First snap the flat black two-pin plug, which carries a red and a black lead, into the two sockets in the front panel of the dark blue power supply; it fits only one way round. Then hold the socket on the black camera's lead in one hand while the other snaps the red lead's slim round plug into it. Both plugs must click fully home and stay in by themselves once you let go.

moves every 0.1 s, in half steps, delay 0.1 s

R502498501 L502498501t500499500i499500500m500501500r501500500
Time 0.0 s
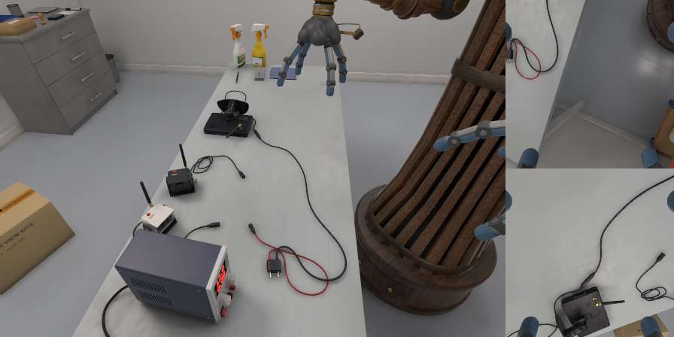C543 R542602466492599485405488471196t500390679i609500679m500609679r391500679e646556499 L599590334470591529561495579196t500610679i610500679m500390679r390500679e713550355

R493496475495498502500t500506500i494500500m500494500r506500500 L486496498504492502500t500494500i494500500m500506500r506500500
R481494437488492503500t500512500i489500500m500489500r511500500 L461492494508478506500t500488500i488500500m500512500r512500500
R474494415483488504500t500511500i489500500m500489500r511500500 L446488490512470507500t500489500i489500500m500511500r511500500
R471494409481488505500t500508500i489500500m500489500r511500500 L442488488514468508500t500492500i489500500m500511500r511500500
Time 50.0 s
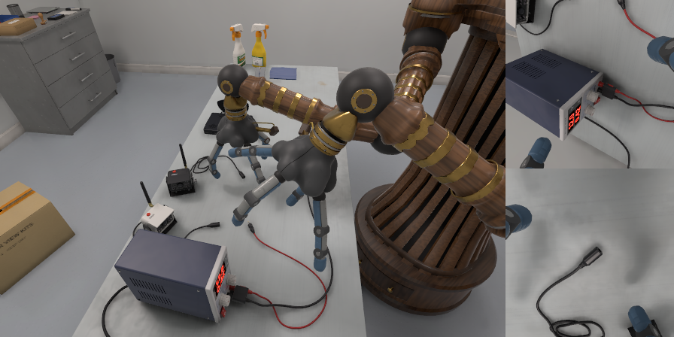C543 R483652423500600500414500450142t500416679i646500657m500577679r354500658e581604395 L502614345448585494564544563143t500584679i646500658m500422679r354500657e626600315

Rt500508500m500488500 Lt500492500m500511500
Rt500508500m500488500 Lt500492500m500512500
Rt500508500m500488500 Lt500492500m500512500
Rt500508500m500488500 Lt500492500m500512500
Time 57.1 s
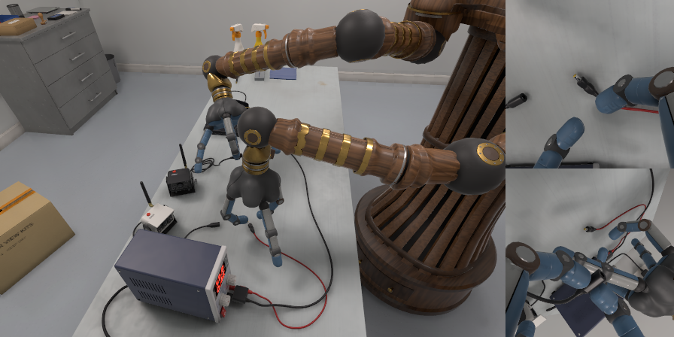C543 R482633406525560424504421438007t500487662i616500677m500514662r384500677e554554421 L492653367493600497592508539024t500522663i646500658m500478663r354500657e600595354

hold
hold
hold
hold
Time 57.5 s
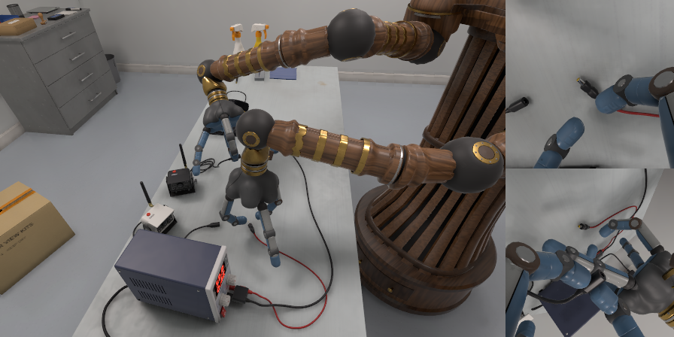C543 R481633406527558423507419441007t500487662i616500677m500514662r384500677e553554421 L492653368493600497592508539024t500522663i646500658m500478663r354500657e600595354

hold
R503498499 L504498500
R503498497
hold
hold
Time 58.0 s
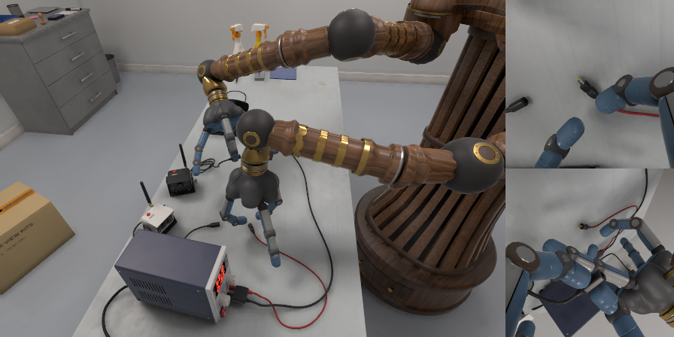C543 R481633405527558423507420441007t500487662i616500677m500514662r384500677e553555421 L492653368492600497592508539024t500522663i646500658m500478663r354500657e600595354

L504498500
hold
L504514500
L504534500
L504540500
L502534501
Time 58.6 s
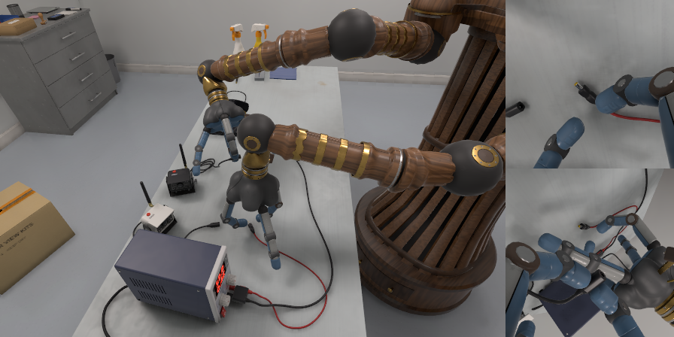C543 R481633405527558423507420441007t500487662i616500677m500514662r384500677e553555421 L492660368493600497592508539024t500522663i646500658m500478663r354500657e601599354

L504526502
L504520502
hold
L504502500
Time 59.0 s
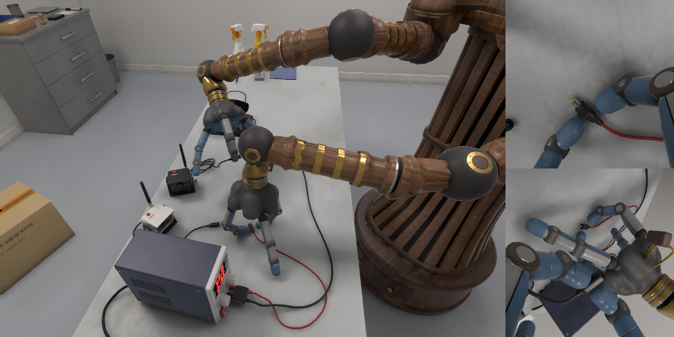C543 R481633405527558423507420441007t500487662i616500677m500514662r384500677e553555421 L492664368493600497592508539024t500521662i646500658m500478663r354500657e601601355

Lt500501501
hold
Rm500489493 Lt500500502m500502500
Rt500511491i501500500m500484488 Lt500497502m500505500
Rm500483487 Lt500497501m500505500
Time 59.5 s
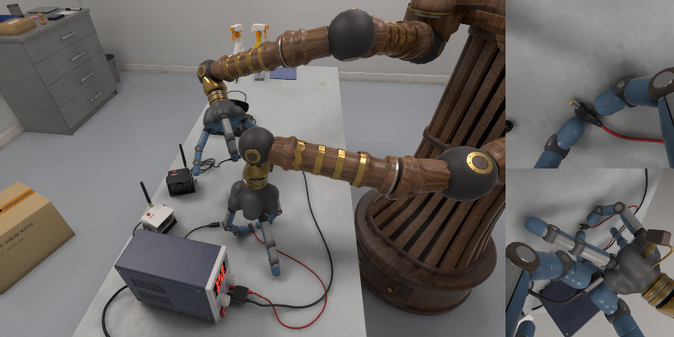C543 R481633405527558423507419441006t500488662i616500677m500513662r384500677e553555421 L492664368493600497592508539020t500519662i646500658m500480663r354500657e601601354

Ri499500500 Lt500496501m500505500
Rt500511491i499500500 Lt500496501m500505500
Lt500496501m500505500
Lt500496501m500506499
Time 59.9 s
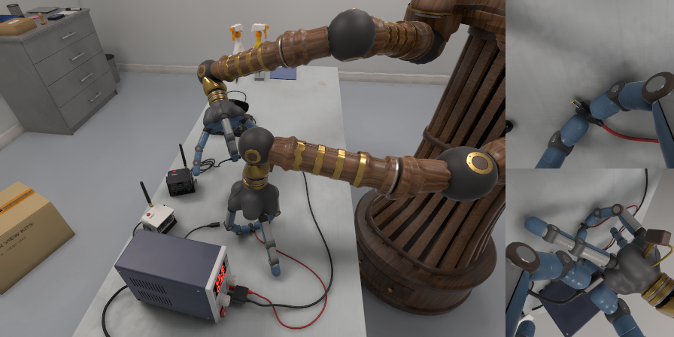C543 R481633405527558423507420441006t500488661i615500677m500513662r384500677e553555421 L492664368493600497592508539009t500513662i646500658m500485664r354500657e601601354

Lt500498498i499500501m500506495r501500502
Lt500494494i494500505m500513489r504500504
Lt500490490i492500506m500519483r508500506
Lt500490492i492500506m500518486r508500506
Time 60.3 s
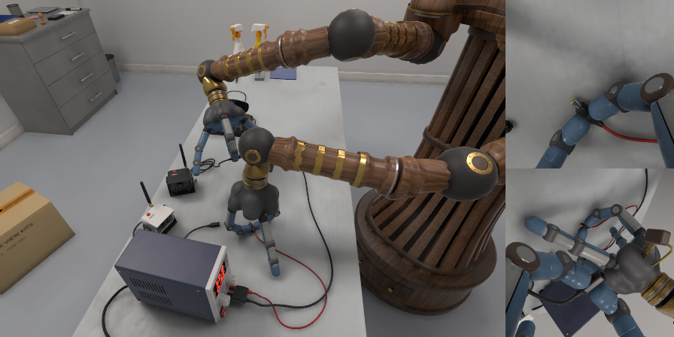C543 R481633405527558423507420441006t500488661i616500677m500513662r384500677e553555421 L492664368493600497592508539006t500512661i641500662m500487661r358500661e601601354

L503492499i492500506m500517487r508500506
L503482499i492500506r508500506
L504454502i492500505r508500505
L504422502i492500505r508500505
